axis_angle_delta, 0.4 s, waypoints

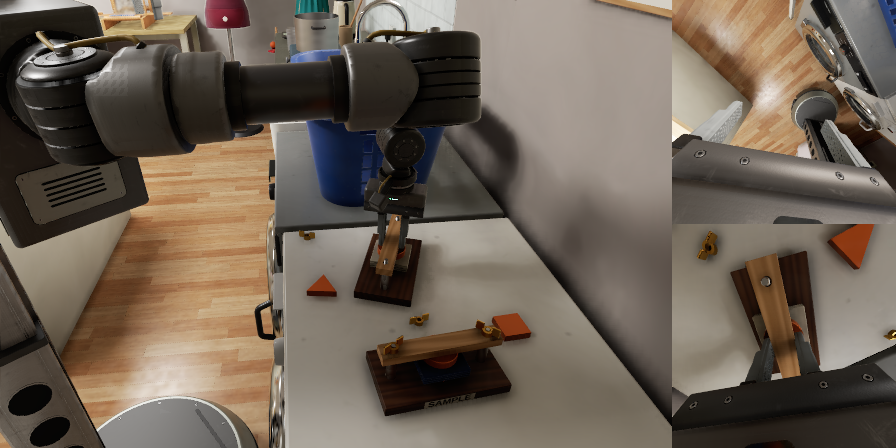R 520 -322 928, -1 0 -100, -55 84 0, 29. L 445 480 1266, 0 0 -100, 0 -100 0, 110. Base. Camera -47 -789 1450, 56 62 -55, 74 -67 -1

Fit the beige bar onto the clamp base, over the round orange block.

right position: 0.0 0.0 -0.2; rotation: -0.04 -0.50 0.86 0.8; gripper: 2.3
left position: 0.0 -0.1 0.0
base: 0.0 0.0 0.0
